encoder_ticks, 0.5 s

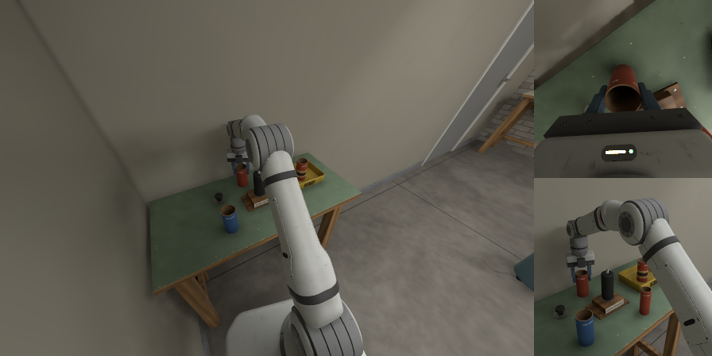R joints -9 44 68 0 67 20, 716 99 83, 0 0 -100, -19 -98 0, 54. Torso joints 432. Base. Camera 7 131 624, 75 -17 -64, -22 -97 0
1951,2551,2825,2050,2814,2271,54,432,0,0,2048

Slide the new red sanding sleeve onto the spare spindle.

1953,2507,2777,2050,2905,2269,50,432,0,0,2048
